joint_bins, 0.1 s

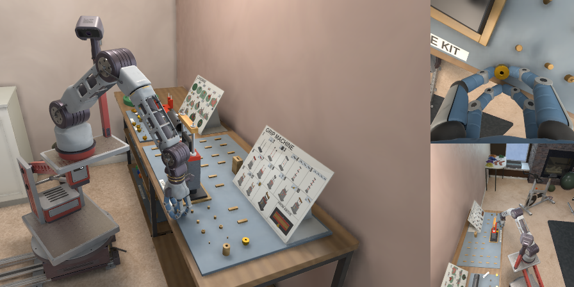R joints -10 48 94 0 38 3, 873 109 30, 0 0 -100, 99 13 0, 20, tips 18 -18 146, 18 17 146, -18 5 145, -18 -6 145. Torso joints 418. Base. Camera 1613 -484 798, -61 65 -44, 72 70 4

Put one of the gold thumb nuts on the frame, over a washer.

128 124 128 128 132 127 10 128 128 128 128 128 128 128 128 128 128 128 128 128 128 128 128
